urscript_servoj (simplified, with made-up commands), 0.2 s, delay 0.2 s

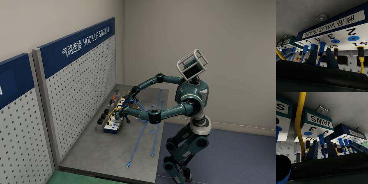R joints 84 25 -96 76 78 -37 10, 640 -22 72, 50 48 -72, -71 70 -2, 24. L joints 88 42 -103 79 102 -33 -15, 640 164 73, 49 -49 -72, 71 71 0, 24. Torso joints 353. Base. Camera 183 1665 1101, 17 -88 -44, -98 -20 3
right: servoj([1.4627, 0.4340, -1.6775, 1.3254, 1.3589, -0.6446, 0.1832])
right: rq_move(200)
left: servoj([1.5431, 0.7376, -1.8016, 1.3773, 1.7842, -0.5697, -0.2624])
left: rq_move(199)
set_torso([0.353])
set_base([0.000, 0.000, 0.0000])

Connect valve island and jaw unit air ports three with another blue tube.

right: servoj([1.6067, 0.4804, -1.6708, 1.4088, 1.4846, -0.8665, 0.1021])
left: servoj([1.7172, 0.8004, -1.8154, 1.4611, 1.8081, -0.8012, -0.2723])
